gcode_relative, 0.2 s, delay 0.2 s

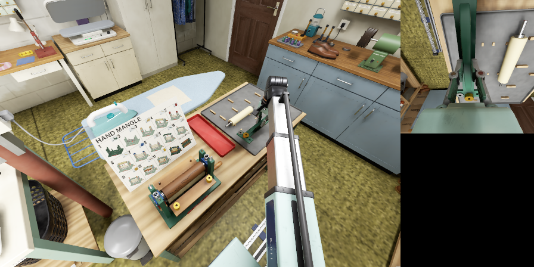R 637 486 150, -1 0 -100, -2 100 0, 16. Base. Head 50 50. Camera 6 230 778, 41 49 -77, 77 -64 0

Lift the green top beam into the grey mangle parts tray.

G91 G1 X33.5 Y-0.4 Z-18.7 A0.0 B0.0 C0.0 S0.1
